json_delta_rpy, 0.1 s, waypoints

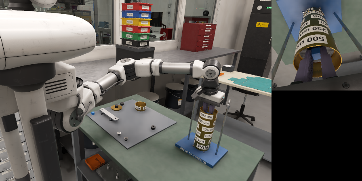R 787 -269 1048, 26 -2 -97, 8 100 0, 15. Base. Camera 8 -515 1440, 69 62 -37, 68 -73 4

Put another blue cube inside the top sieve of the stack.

{"arm": {"position": {"x": 0.0, "y": -0.2, "z": -0.9}, "grip": 0.26}, "base": {"forward": 0.4, "left": 0.3, "turn_left": 0.0}}
